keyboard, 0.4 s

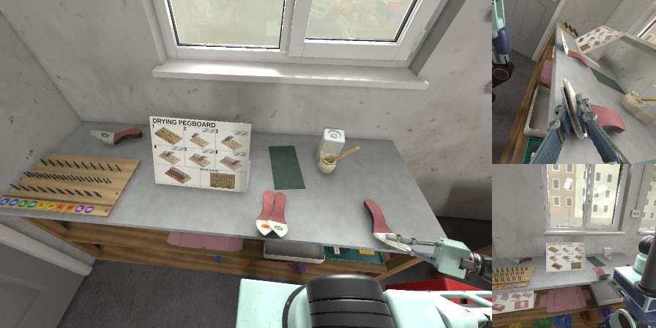R 516 714 262, -86 28 43, 7 -76 65, 11. Base. Head 6 49. Camera 757, 0 75 66, 100 0 0

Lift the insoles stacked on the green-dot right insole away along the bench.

> x11
